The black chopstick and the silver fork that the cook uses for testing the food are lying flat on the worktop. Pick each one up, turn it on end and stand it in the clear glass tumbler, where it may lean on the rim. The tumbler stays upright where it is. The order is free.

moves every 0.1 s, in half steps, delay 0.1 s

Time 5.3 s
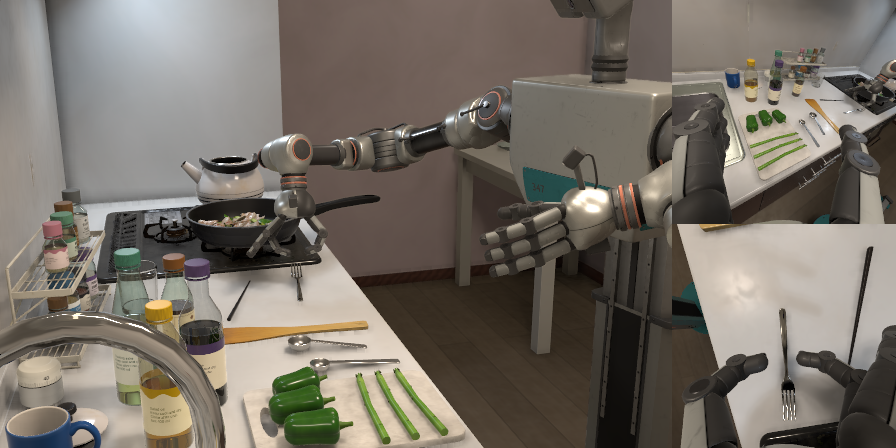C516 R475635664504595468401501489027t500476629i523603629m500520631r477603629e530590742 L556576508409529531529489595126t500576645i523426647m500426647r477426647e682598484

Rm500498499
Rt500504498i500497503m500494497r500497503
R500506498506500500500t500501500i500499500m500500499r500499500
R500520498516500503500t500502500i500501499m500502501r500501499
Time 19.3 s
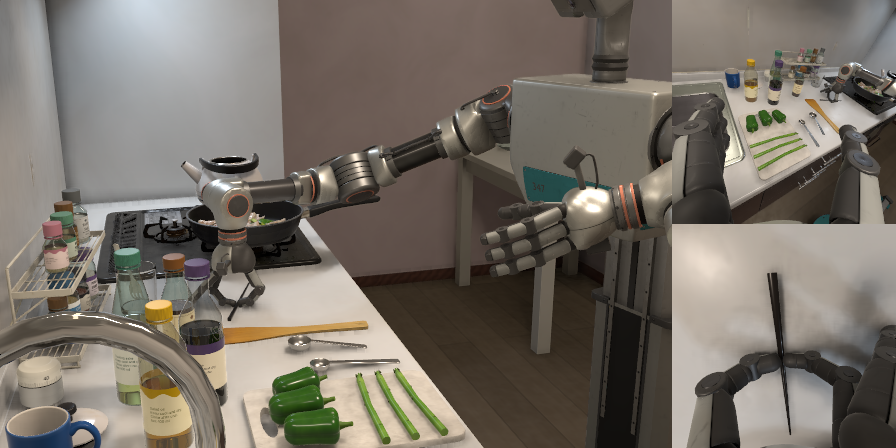C516 R443656644499600500400499507002t500487628i523600631m500506629r477600631e508597696 L556576508409528531529489595126t500576645i523426647m500426647r477426647e682598484

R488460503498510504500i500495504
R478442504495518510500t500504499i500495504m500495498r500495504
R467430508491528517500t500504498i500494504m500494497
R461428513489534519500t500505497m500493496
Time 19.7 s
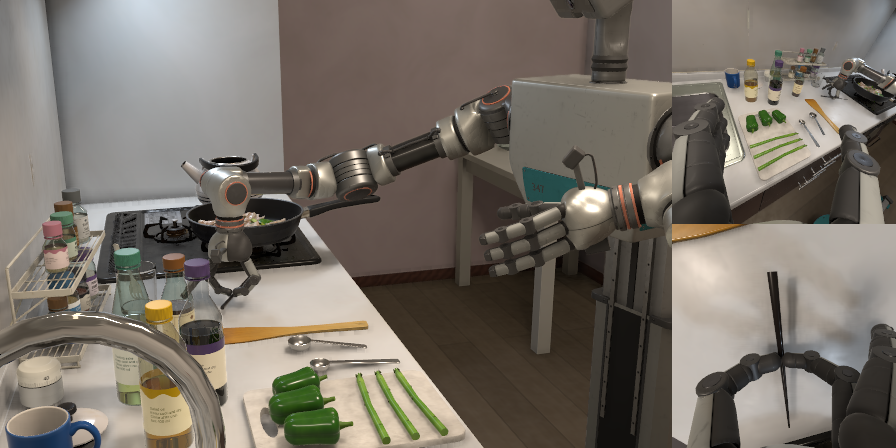C516 R439646645494600498402494517000t500488629i523594636m500506630r477596635e507594699 L556576508409529531529489595126t500576645i523426647m500426647r477426647e682598484

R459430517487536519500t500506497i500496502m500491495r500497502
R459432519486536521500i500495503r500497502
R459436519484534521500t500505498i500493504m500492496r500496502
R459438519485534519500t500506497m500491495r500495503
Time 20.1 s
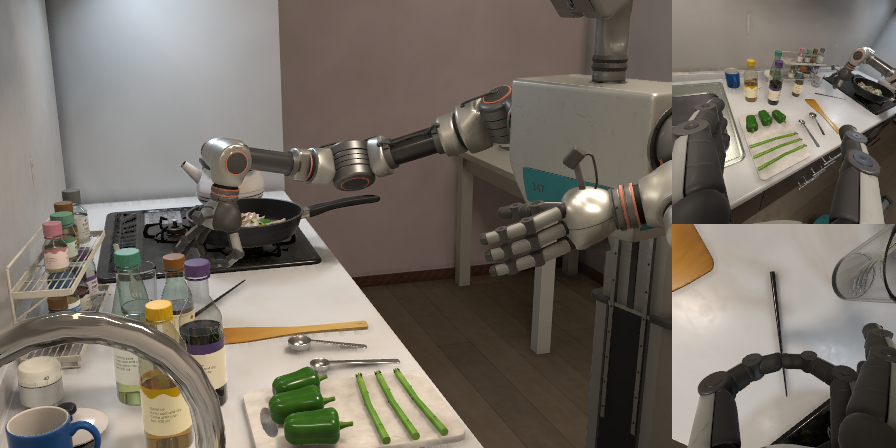C516 R430632648479597492411484542000t500490628i523589639m500503629r477592638e507590703 L556576508409528531529489595126t500576645i523426647m500426647r477426647e682598484

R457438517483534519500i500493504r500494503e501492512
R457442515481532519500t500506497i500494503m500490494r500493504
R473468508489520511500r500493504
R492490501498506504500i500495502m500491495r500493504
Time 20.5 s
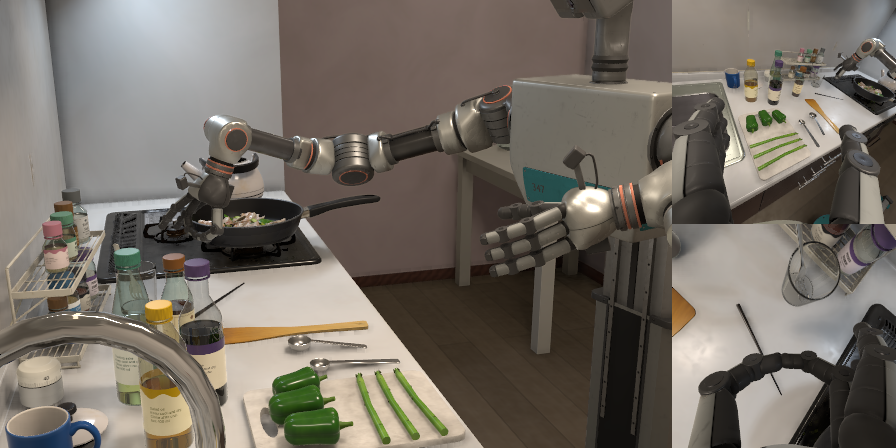C516 R420617652461591487429480567000t500490628i523581644m500503629r477585642e507588706 L556576508409528531529489595126t500576645i523426647m500426647r477426647e682598484

Rt500501499i500493503m500498499r500493503
Rt500499500i500498501m500499500r500496502
R506498494496494500500t500497500i500504498m500503500r500503498
R515494489492484497500t500492501i500514493m500510501r500514492
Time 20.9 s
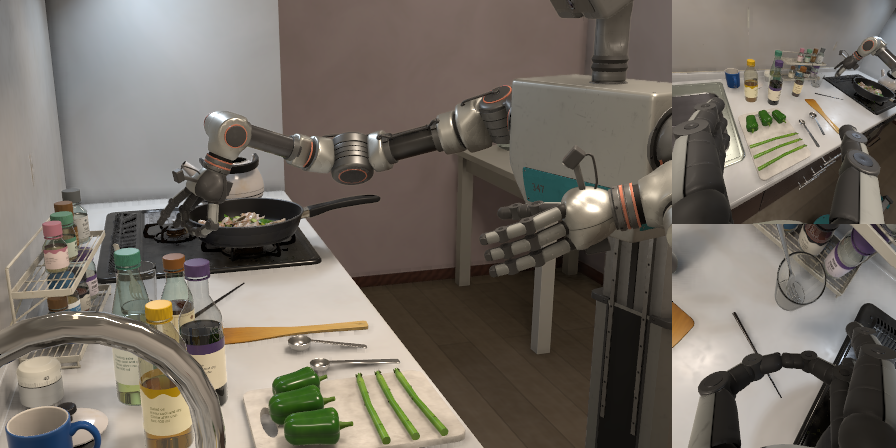C516 R419617651461591486429479567000t500489628i523576646m500504630r477578645e507588707 L556576508409528531529489595126t500576645i523426647m500426647r477426647e682598484

R521494483490476495500t500489501i500519489m500516501r500518489
R526498480490474493500t500490501i500516490m500515501r500517489
R526506476491472491500i500513491r500512491
R526514476493472487500t500497500i500510493r500508493
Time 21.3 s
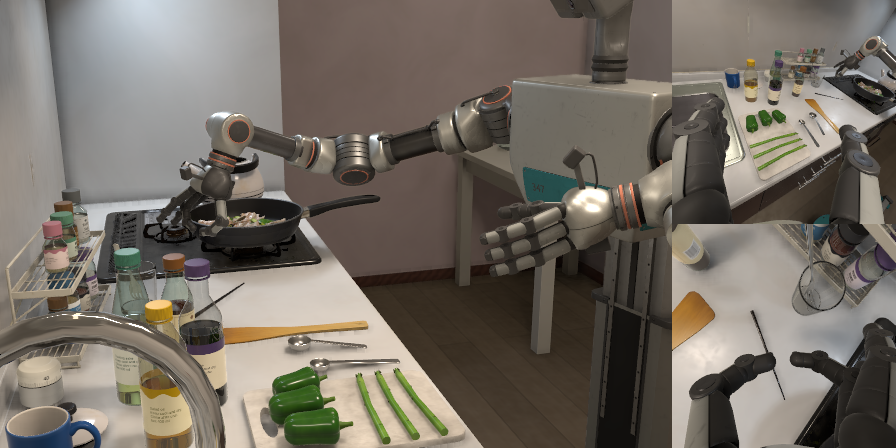C516 R425616647468591474417487555021t500480629i523594636m500518631r477596634e508589708 L556576509409528531529489595126t500576645i523426647m500426647r477426647e682598484

R526532476495474486500m500501500r500505496
R524550476497476484500i500503497
R517560481499482488500t500501500i500501499m500499500
R509558491498490494500t500501500i500503498
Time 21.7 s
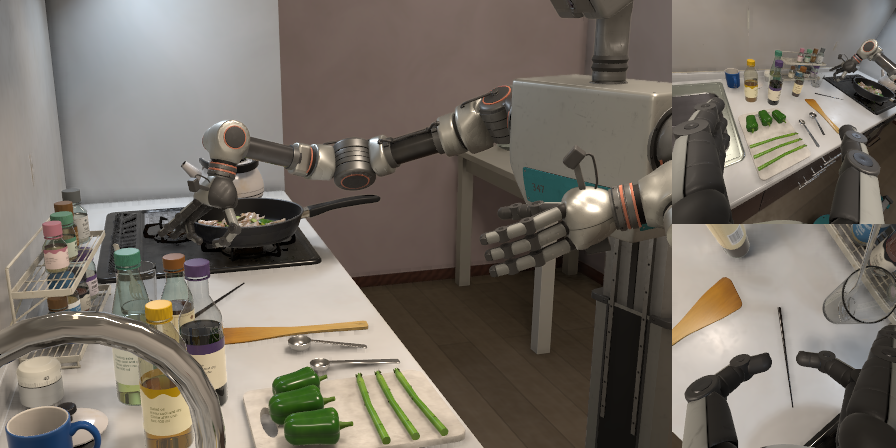C516 R430624642484593466408498538025t500478629i523600631m500520631r477602629e508592704 L556576508409529531529489595126t500576645i523426647m500426647r477426647e682598484

R504538496i500503497
R502514500500500498500i500502498
hold
hold
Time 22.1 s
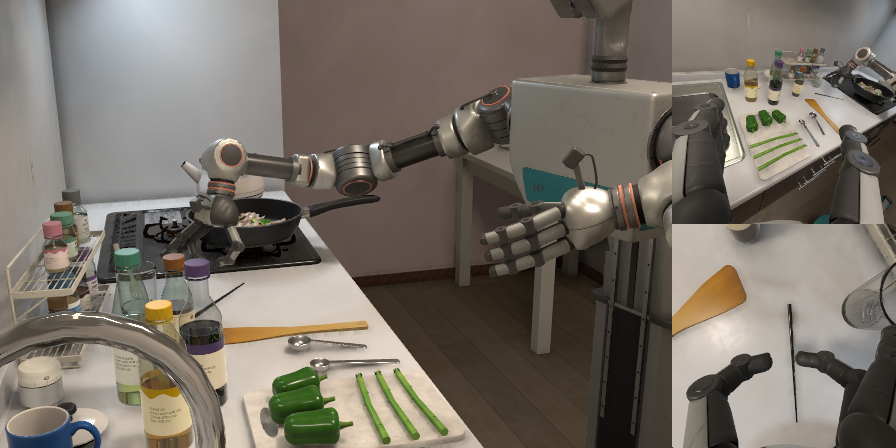C516 R431631641487593465406500535024t500479629i523602629m500520631r477602629e508594704 L556576509409529531529489595126t500576645i523426647m500426647r477426647e682598484

R499508508510500497500
R497518516521500493500
R497526518525500490500
R499530518529500490500
